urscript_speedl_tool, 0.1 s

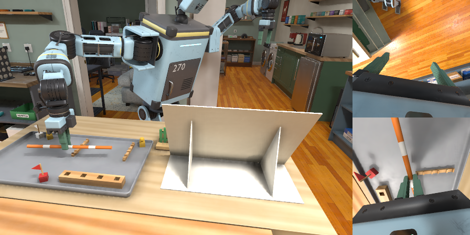R -392 416 701, 0 100 0, 1 0 100, 11. L 525 109 1402, 0 100 0, 68 0 73, 110. Base. Camera 1339, 0 40 92, 100 -1 0

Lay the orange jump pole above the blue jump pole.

speedl(in_tool([-0.245, 0.020, -0.130, 0.00, -0.04, 0.04]), a=5) # right
rq_move(255) # right
speedl(in_tool([0.000, 0.000, 0.000, 0.00, 0.00, 0.00]), a=5) # left
rq_move(0) # left
set_base([0.000, 0.000, 0.00])
